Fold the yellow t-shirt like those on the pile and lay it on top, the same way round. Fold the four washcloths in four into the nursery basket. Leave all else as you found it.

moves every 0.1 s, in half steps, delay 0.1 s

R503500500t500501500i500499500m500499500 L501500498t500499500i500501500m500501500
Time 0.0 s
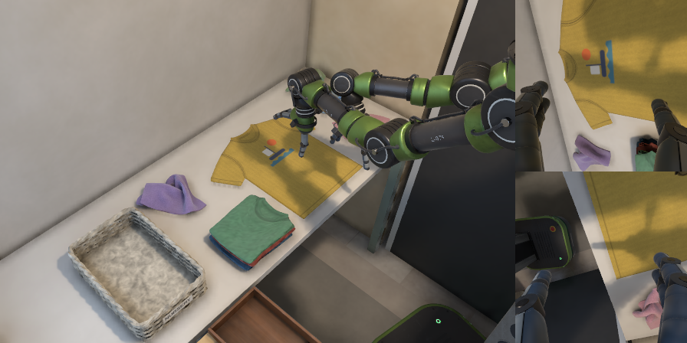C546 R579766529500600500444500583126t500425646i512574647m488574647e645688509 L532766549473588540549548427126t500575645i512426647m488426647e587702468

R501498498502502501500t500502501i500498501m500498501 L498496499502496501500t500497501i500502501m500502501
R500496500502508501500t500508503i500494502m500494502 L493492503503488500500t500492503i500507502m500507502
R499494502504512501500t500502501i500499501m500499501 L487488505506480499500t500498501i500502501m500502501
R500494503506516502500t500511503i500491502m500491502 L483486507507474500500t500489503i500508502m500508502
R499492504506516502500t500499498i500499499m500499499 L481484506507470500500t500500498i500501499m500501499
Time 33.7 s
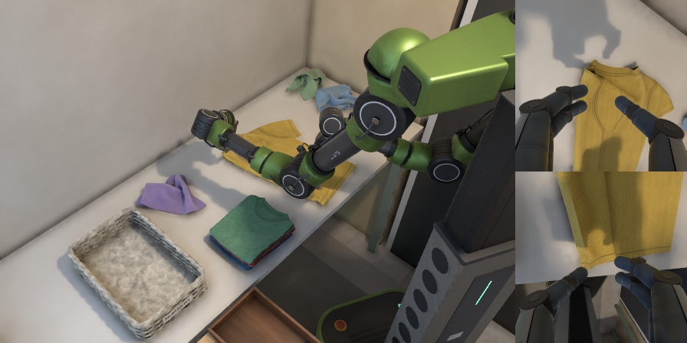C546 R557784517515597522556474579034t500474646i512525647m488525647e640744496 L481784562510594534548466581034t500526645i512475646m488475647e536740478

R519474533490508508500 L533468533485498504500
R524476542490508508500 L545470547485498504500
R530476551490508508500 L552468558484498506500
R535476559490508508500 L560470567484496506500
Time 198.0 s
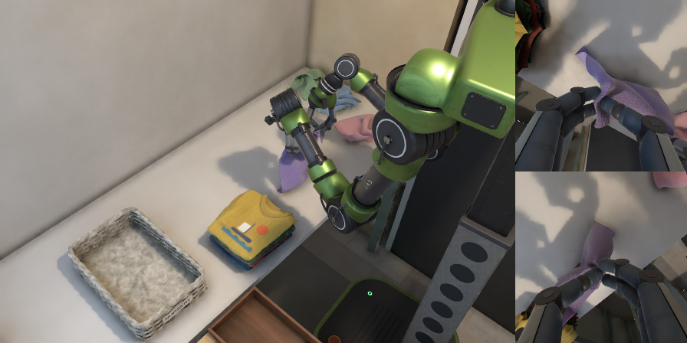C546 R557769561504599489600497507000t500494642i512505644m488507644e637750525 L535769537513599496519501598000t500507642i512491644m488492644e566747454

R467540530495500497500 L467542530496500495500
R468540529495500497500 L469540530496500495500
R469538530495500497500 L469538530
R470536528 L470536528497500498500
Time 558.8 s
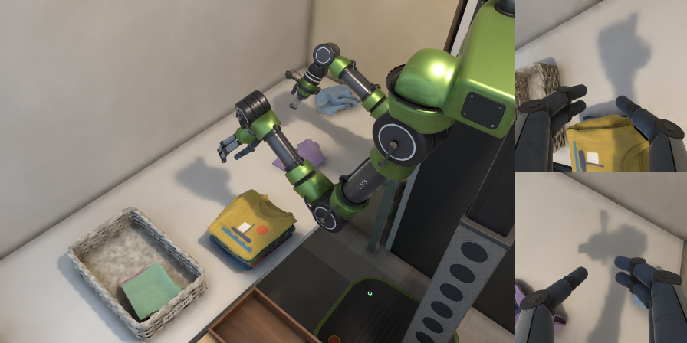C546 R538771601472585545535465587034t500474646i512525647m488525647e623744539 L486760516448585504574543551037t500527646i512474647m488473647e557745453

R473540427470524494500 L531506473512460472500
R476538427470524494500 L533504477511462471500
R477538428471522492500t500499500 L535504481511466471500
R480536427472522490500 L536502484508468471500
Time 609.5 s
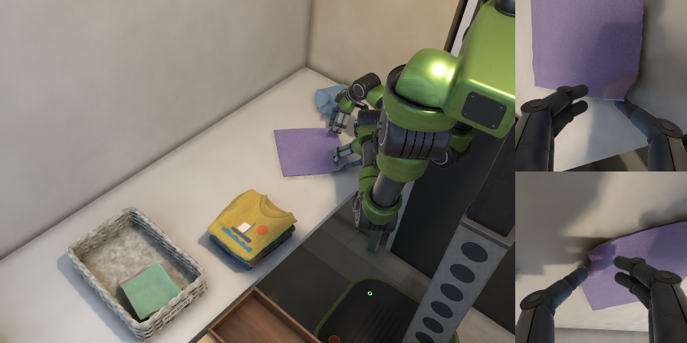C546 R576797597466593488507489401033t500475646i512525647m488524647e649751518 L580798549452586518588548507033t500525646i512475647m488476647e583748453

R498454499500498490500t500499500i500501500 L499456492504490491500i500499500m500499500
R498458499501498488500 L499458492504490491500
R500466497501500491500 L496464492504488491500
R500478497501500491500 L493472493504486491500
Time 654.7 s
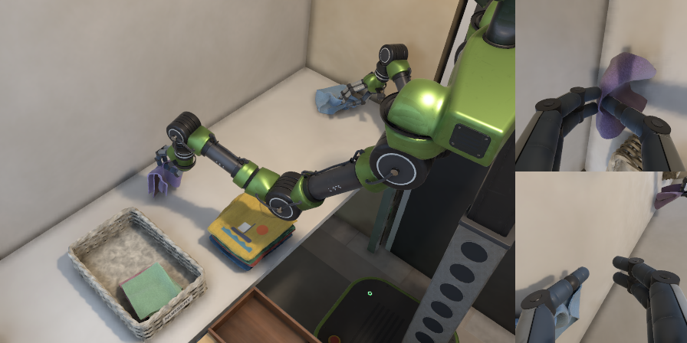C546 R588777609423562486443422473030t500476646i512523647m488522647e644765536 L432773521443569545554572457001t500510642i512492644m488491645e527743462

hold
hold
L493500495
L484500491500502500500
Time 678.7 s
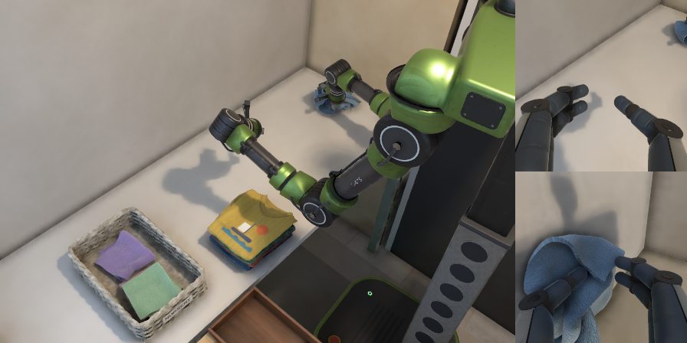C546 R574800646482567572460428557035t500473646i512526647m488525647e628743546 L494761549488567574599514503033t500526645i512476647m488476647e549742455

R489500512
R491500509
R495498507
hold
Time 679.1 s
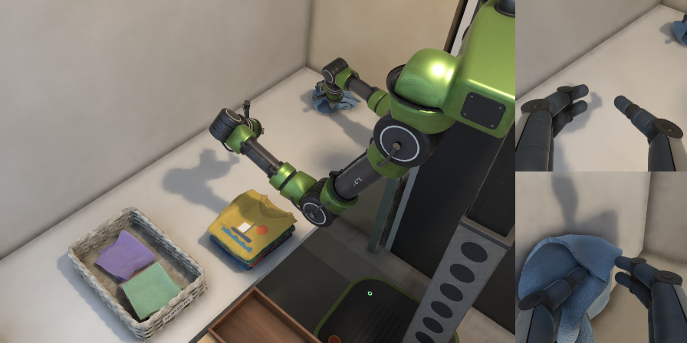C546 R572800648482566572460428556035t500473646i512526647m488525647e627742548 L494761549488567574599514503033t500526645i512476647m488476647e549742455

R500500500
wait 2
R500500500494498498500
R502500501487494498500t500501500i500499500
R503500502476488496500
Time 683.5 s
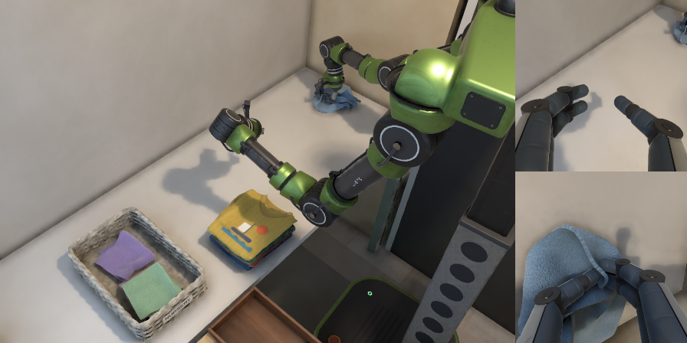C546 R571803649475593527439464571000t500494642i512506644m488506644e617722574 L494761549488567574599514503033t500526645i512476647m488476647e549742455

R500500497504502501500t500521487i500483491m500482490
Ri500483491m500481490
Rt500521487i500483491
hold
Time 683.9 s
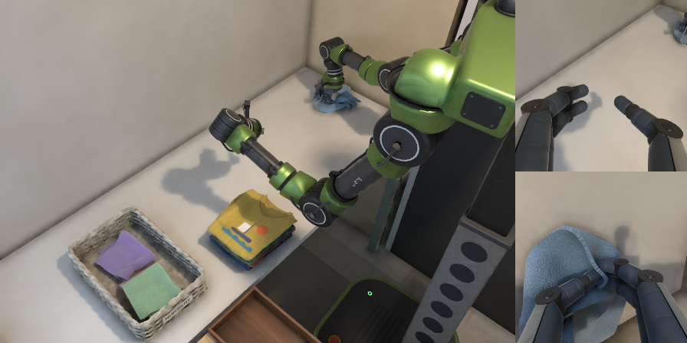C546 R571803648476593529440462570000t500495641i512505644m488505644e617724573 L494761549488567574599514503033t500526645i512476647m488476647e549742455

hold
Ri500483491
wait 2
R502496497503498500500
R501490496504498501500
R501482496507498505500
R499472494510496507500
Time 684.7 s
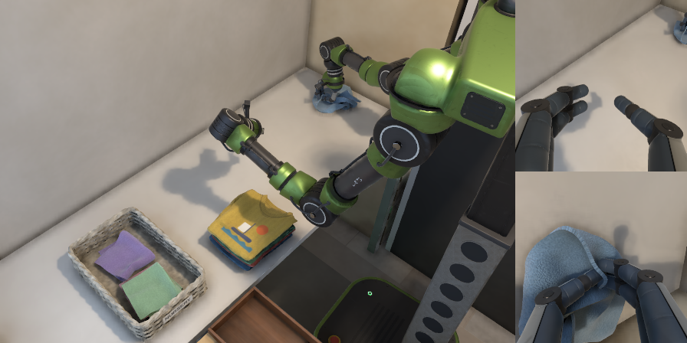C546 R571802648475592530440462570000t500495641i512505644m488505644e617725572 L494761549488567574599514503033t500526645i512476647m488476647e549742455

R500464493513496509500
R500454490515494510500
R498450489518492510500
R496446488518492510500
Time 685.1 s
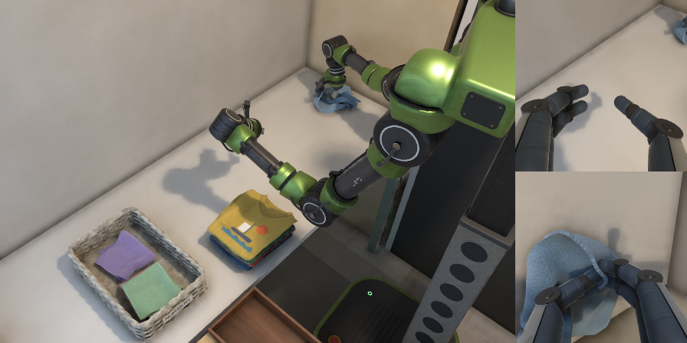C546 R571797648471589534440455566000t500495641i512504644m488505644e620730567 L494761549488567574599514503033t500526645i512476647m488476647e549742455

R496446488518492510500
R496446488518492510500
R496446488517490507500
R493446485517490507500
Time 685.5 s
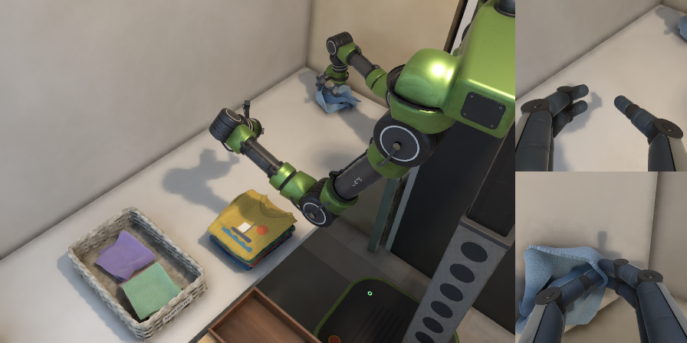C546 R570789646465584541440446559000t500495641i512504644m488505644e624735560 L494761549488567574599514503033t500526645i512476647m488476647e549742455

R492444484517488504500
R489442480517488504500
R486440478518486503500
R483436476518484503500
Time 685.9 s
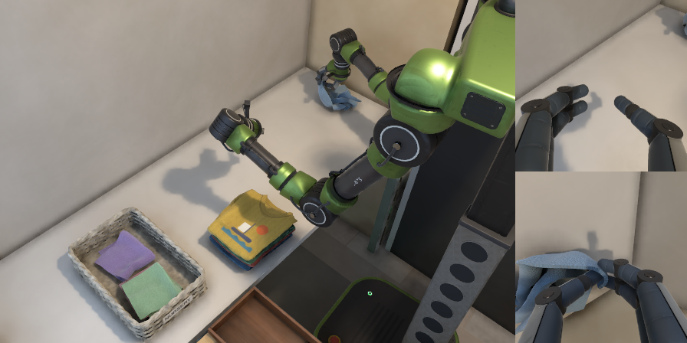C546 R569781644460580546438440551000t500495641i512504643m488505644e626738556 L494761549488567574599514503033t500526645i512476647m488476647e549742455

R482436473518482503500
R481434472518482503500
R479434471518480503500
R477436469517480500500
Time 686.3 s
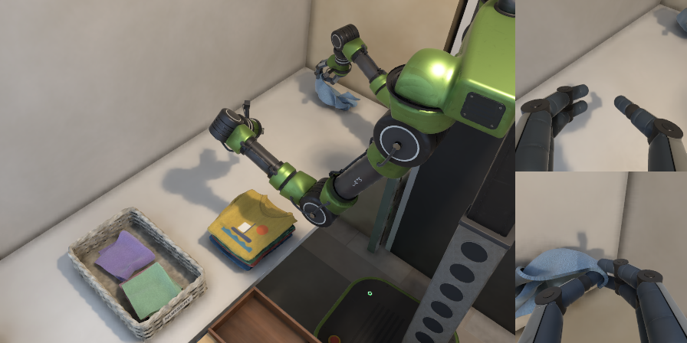C546 R566771641455575549435435539000t500495641i512504643m488504644e626741551 L494761549488567574599514503033t500526645i512476647m488476647e549742455

R477438467517478500500
R477438467516478499500
R477442467514478498500
R477444467514478498500t500521487
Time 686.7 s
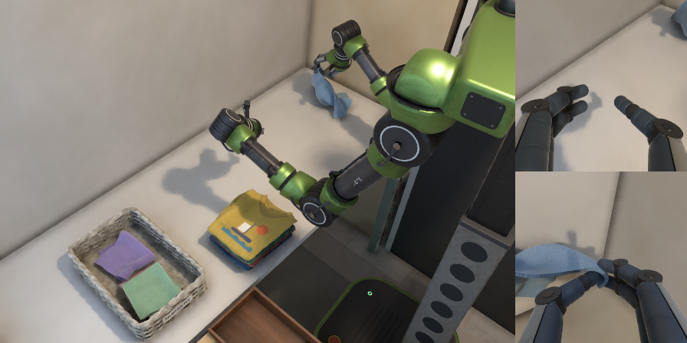C546 R562761636449570550432432526000t500495641i512504643m488504644e626742548 L494761549488567574599514503033t500526645i512476647m488476647e549742455

R474446467513476495500
R474448464515476493500
R470448462516474492500i500483491
R470448459517472490500
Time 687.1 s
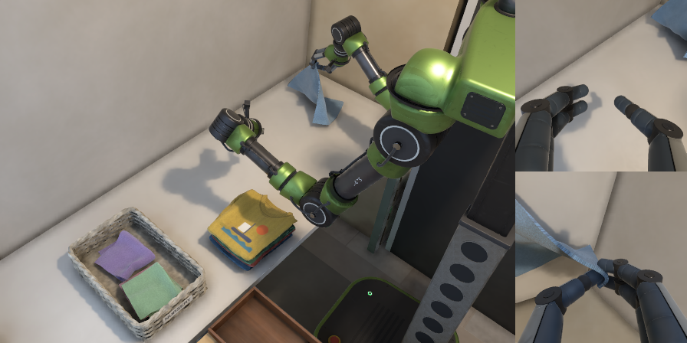C546 R558753631445568549428432513000t500495641i512504643m488504644e625742547 L494761549488567574599514503033t500526645i512476647m488476647e549742455

R468448455521468488500
R466448451522468486500
R462448449524466483500
R461448448524466480500
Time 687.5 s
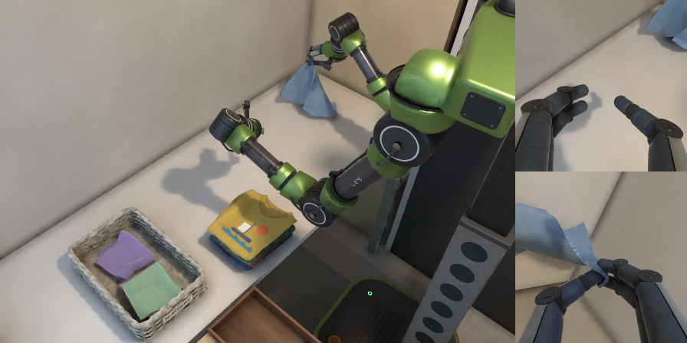C546 R553745625442567547423436495000t500495641i512504643m488504644e623742545 L494761549488567574599514503033t500526645i512476647m488476647e549742455

R459448447523466477500
R459448447524466476500
R459450447523466477500
R459452447522468476500
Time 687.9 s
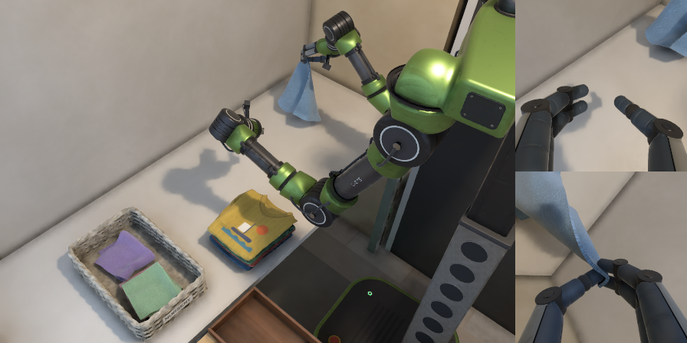C546 R547737617441567544419447473000t500495641i512504643m488504644e619741543 L494761549488567574599514503033t500526645i512476647m488476647e549742455

R461454448521470478500
R461456448519470477500
R464458450517472475500
R466460454517474475500
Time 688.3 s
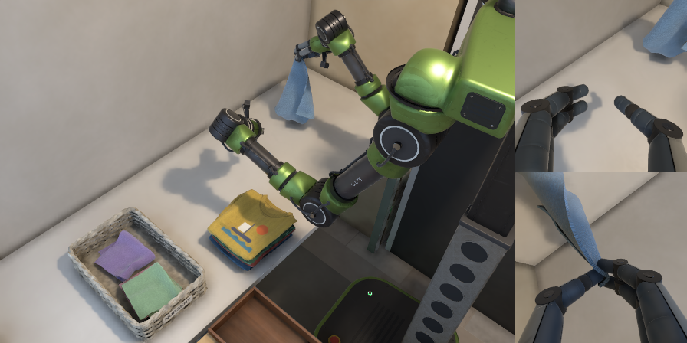C546 R541730609442570542420461455000t500495641i512504643m488504644e614740541 L494761549488567574599514503033t500526645i512476647m488476647e549742455

R468466458514476476500
R472470463513478478500
R477474467513482482500
R481480472510486485500
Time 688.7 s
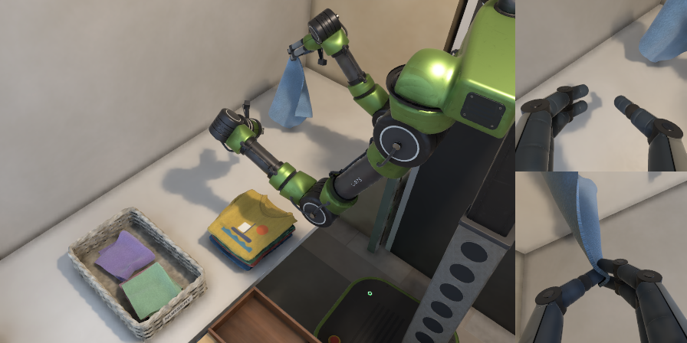C546 R536724603446574541423476441000t500495641i512503643m488504644e608737539 L494761549488566574599514503033t500526645i512476647m488476647e549742455

R486484478508488489500
R490488486506490492500
R496494492
hold
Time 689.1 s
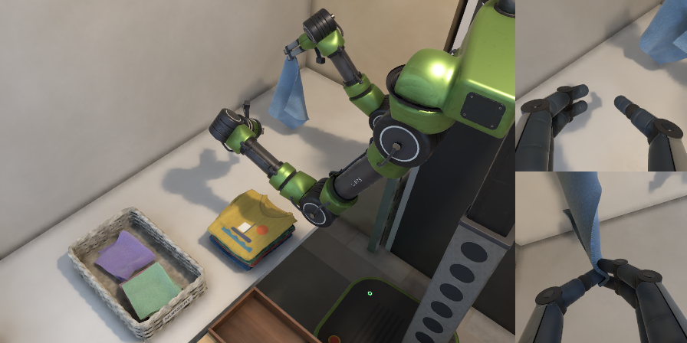C546 R533722599448575541426484435000t500495641i512503643m488504644e605736538 L494761549488566574599514503033t500526645i512476647m488476647e549742455

hold
hold
hold
hold
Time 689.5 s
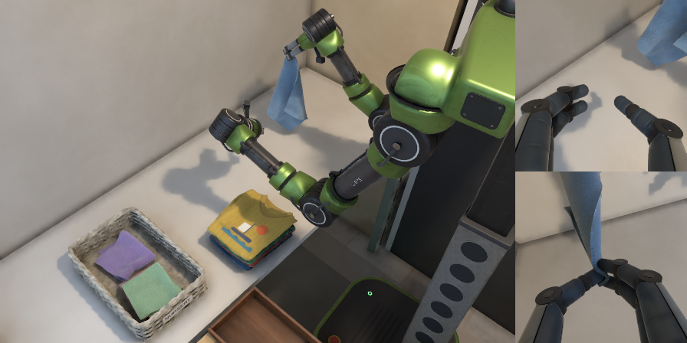C546 R532721599449576541426485434000t500495641i512503643m488504644e605736538 L494761549488566574599514503033t500526645i512476647m488476647e549742455

hold
hold
hold
hold
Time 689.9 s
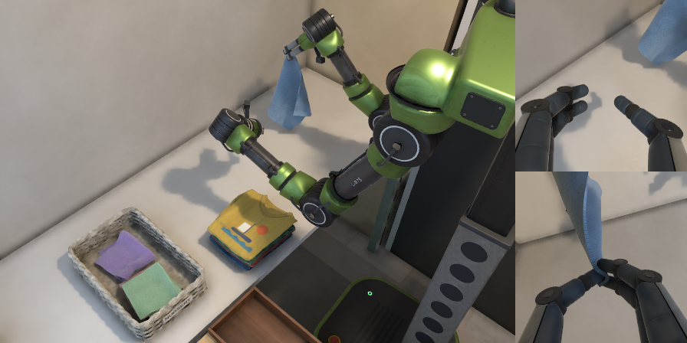C546 R532721599448576540426485434000t500495641i512503643m488504644e605736538 L494761549488566574599514503033t500526645i512476647m488476647e549742455

hold
hold
hold
hold
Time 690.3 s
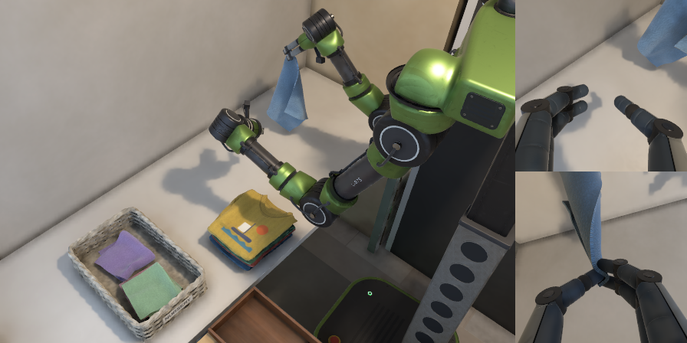C546 R532721599448576540426485434000t500495641i512503643m488504644e605736538 L494761549488566574599514503033t500526645i512476647m488476647e549742455

hold
hold
hold
hold
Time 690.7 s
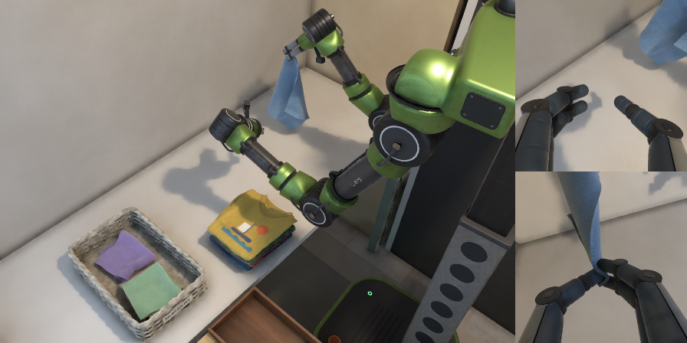C546 R532721599448576540426485434000t500495641i512503643m488504644e605736538 L494761549488566574599514503033t500526645i512476647m488476647e549742455

hold
hold
hold
hold
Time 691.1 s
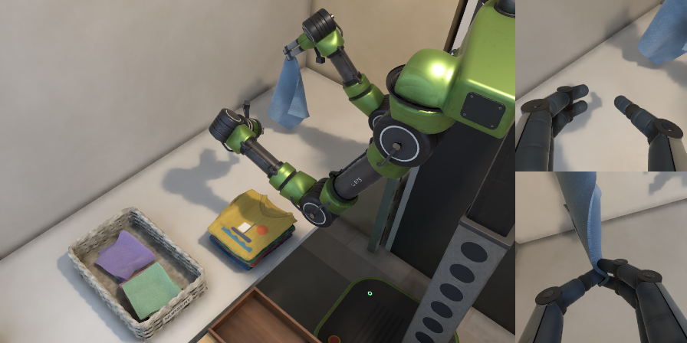C546 R532721599448576540426485434000t500495641i512503643m488504644e605736538 L494761549488566574599514503033t500526645i512476647m488476647e549742455

hold
hold
hold
hold
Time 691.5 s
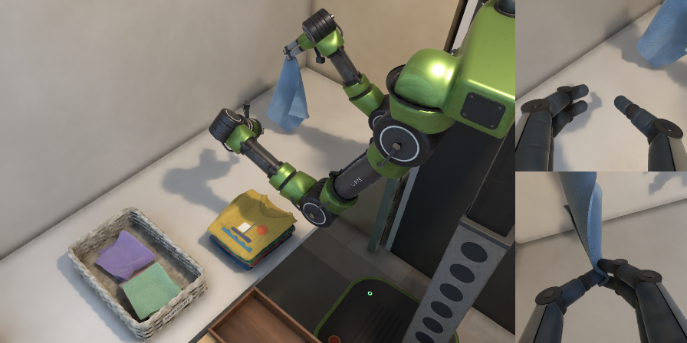C546 R532721599448576540426485434000t500495641i512503643m488504644e605736538 L494761549488566574599514503033t500526645i512476647m488476647e549742455

hold
hold
hold
hold
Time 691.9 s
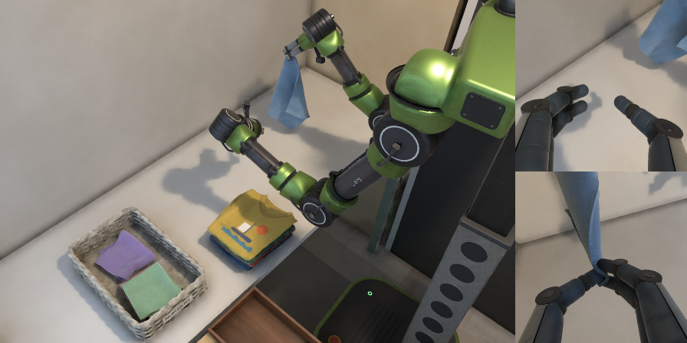C546 R532721599448576540426485434000t500495641i512503643m488504644e605736538 L494761549488566574599514503033t500526645i512476647m488476647e549742455

hold
hold
hold
hold
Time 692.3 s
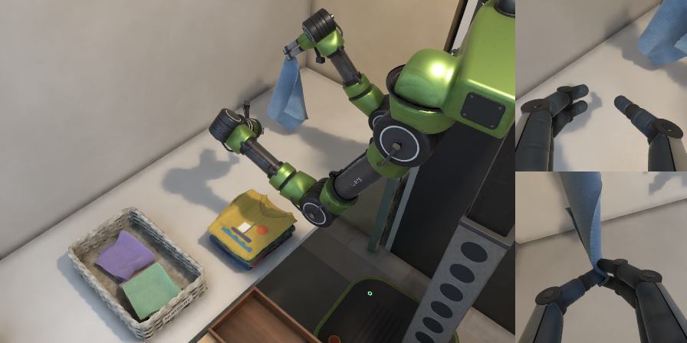C546 R532721599448576540426485434000t500495641i512503643m488504644e605736538 L494761549488566574599514503033t500526645i512476647m488476647e549742455

hold
hold
hold
hold
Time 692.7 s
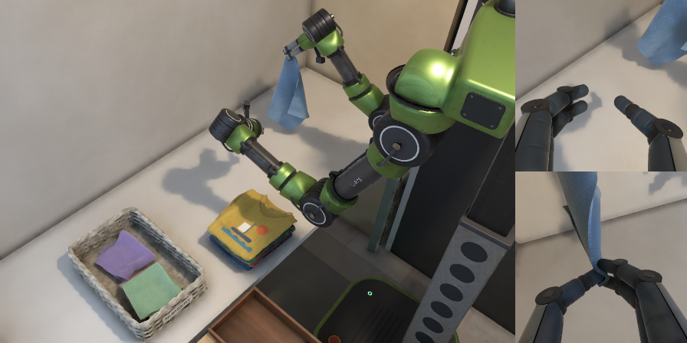C546 R532721599448576540426485434000t500495641i512503643m488504644e605736538 L494761549488566574599514503033t500526645i512476647m488476647e549742455

hold
hold
hold
hold
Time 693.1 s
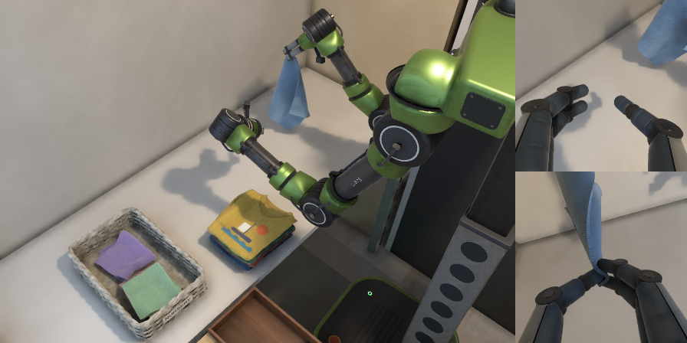C546 R532721599448576540426485434000t500495641i512503643m488504644e605736538 L494761549488566574599514503033t500526645i512476647m488476647e549742455

hold
hold
hold
hold
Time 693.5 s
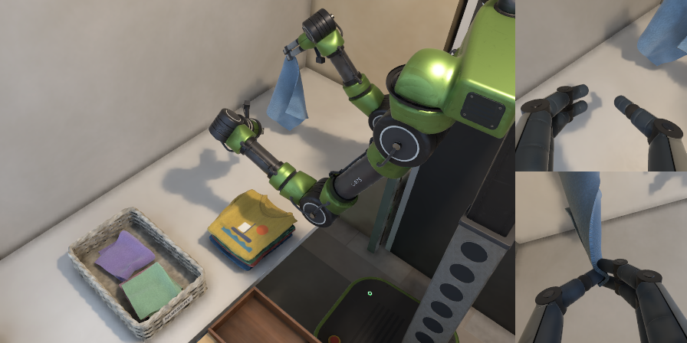C546 R532721599448576540426485434000t500495641i512503643m488504644e605736538 L494761549488566574599514503033t500526645i512476647m488476647e549742455

hold
hold
hold
hold
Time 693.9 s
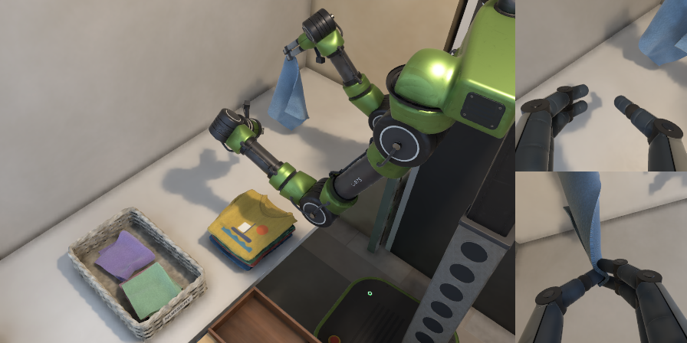C546 R532721599448576540426485434000t500495641i512503643m488504644e605736538 L494761549488566574599514503033t500526645i512476647m488476647e549742455

hold
hold
hold
hold
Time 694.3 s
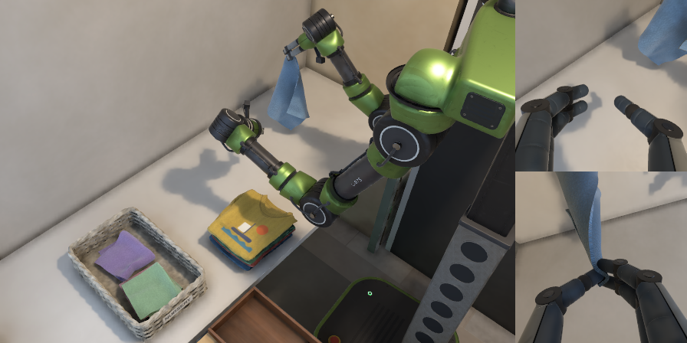C546 R532721599448576540426485434000t500495641i512503643m488504644e605736538 L494761549488566574599514503033t500526645i512476647m488476647e549742455

hold
hold
hold
hold
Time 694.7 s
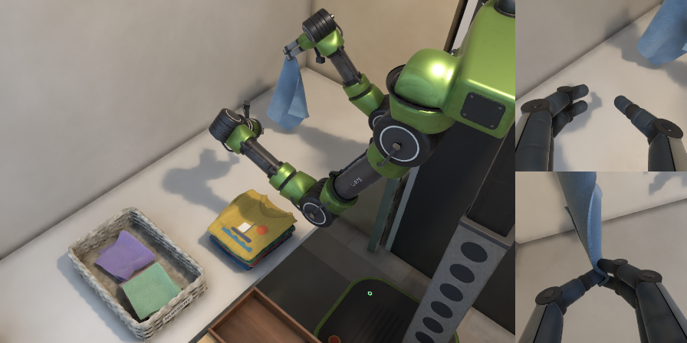C546 R532721599448576540426485434000t500495641i512503643m488504644e605736538 L494761549488566574599514503033t500526645i512476647m488476647e549742455

hold
hold
hold
hold
